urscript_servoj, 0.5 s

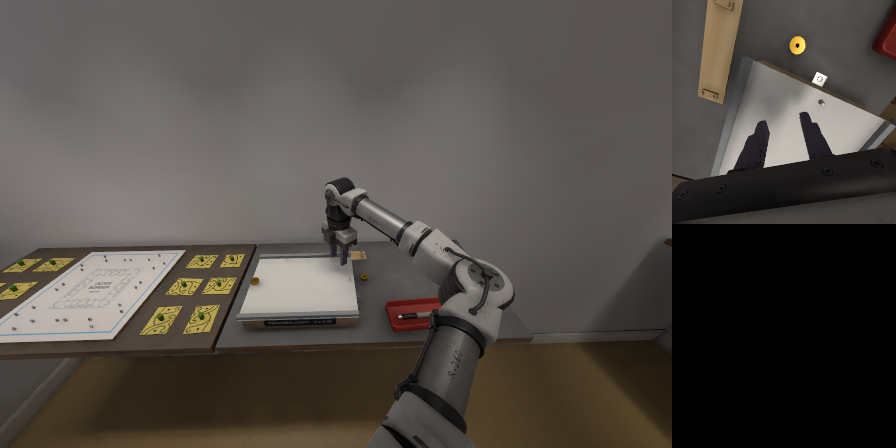R joints 45 94 -81 89 -86 98 -84, 796 1 121, 0 1 -100, -77 -63 0, 40. Torso joints 627. Base. Camera 259 1 590, 84 1 -54, 1 -100 0
servoj([0.7792, 1.6401, -1.4217, 1.5528, -1.4970, 1.7155, -1.4725])
rq_move(163)
set_torso([0.627])
set_base([0.000, 0.000, 0.0000])

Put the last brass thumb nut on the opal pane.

servoj([0.8595, 1.6273, -1.4256, 1.4492, -1.5281, 1.7231, -2.4799])
set_base([0.000, 0.000, -0.0002])
